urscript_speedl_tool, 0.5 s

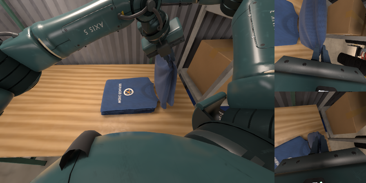R 111 182 530, 55 78 30, 83 -54 -11, 7. L 125 180 324, 55 78 31, 83 -55 -11, 8. Base. Head -26 49. Camera 1322, 0 75 66, 100 0 0

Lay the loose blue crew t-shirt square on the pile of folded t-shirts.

speedl(in_tool([-0.026, -0.132, 0.004, 0.03, -0.01, 0.01]), a=5) # right
rq_move(242) # right
speedl(in_tool([-0.027, -0.133, 0.004, 0.03, 0.00, 0.00]), a=5) # left
rq_move(241) # left
set_base([0.000, 0.000, 0.000])
set_head([0.00, 0.00])
